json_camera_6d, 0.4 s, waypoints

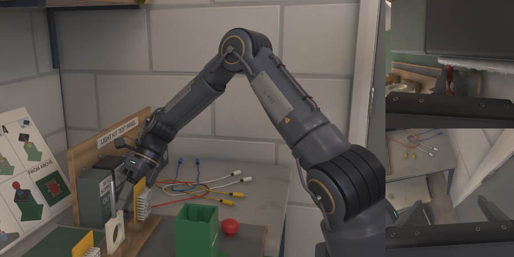R 573 -141 1039, -48 66 58, 47 -36 80, 110. L -176 194 1004, -42 88 -23, 25 35 90, 12. Base. Camera 1318, -2 -96 -27
{"right": {"position": [0.573, -0.141, 1.039], "rotation": [-0.738, -0.661, 0.133, 0.471, -0.364, 0.803], "gripper": 0.110}, "left": {"position": [-0.176, 0.194, 1.004], "rotation": [-0.873, -0.324, 0.365, 0.246, 0.355, 0.902], "gripper": 0.012}, "base": [0.000, 0.000, 0.000]}

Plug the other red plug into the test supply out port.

{"right": {"position": [0.573, -0.141, 1.039], "rotation": [-0.738, -0.661, 0.133, 0.471, -0.365, 0.803], "gripper": 0.110}, "left": {"position": [-0.181, 0.193, 1.005], "rotation": [-0.873, -0.323, 0.366, 0.247, 0.355, 0.902], "gripper": 0.000}, "base": [0.000, 0.000, 0.000]}
